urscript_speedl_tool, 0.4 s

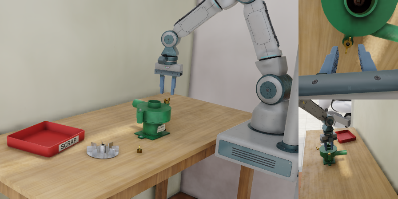R 102 401 1634, 0 100 -1, -94 1 34, 36. Base. Camera 574, 2 26 97, 100 -6 0

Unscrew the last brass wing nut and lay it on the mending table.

speedl(in_tool([-0.003, 0.000, 0.003, -0.01, -0.02, 0.01]), a=5)
rq_move(172)
set_base([0.000, 0.000, 0.000])
